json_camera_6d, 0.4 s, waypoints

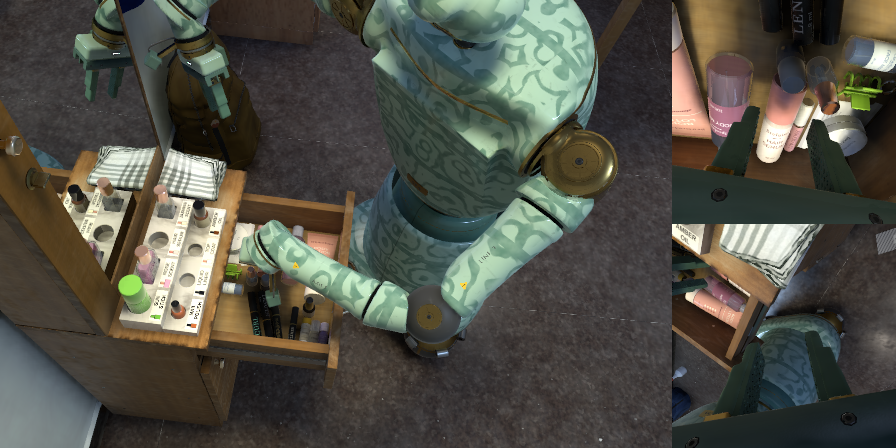R -233 -232 1145, 19 75 64, -57 -44 69, 36. L -140 76 1188, -15 18 97, -98 -18 -12, 42. Base. Camera 1133, 8 -51 -85
{"right": {"position": [-0.233, -0.232, 1.145], "rotation": [-0.796, 0.497, -0.345, -0.574, -0.440, 0.690], "gripper": 0.036}, "left": {"position": [-0.140, 0.076, 1.188], "rotation": [-0.155, 0.968, -0.199, -0.976, -0.181, -0.121], "gripper": 0.042}, "base": [0.000, 0.000, 0.000]}

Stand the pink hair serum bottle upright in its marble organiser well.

{"right": {"position": [-0.233, -0.232, 1.145], "rotation": [-0.796, 0.497, -0.345, -0.574, -0.440, 0.691], "gripper": 0.036}, "left": {"position": [-0.147, 0.084, 1.233], "rotation": [-0.161, 0.964, -0.212, -0.975, -0.188, -0.116], "gripper": 0.042}, "base": [0.000, 0.000, 0.000]}
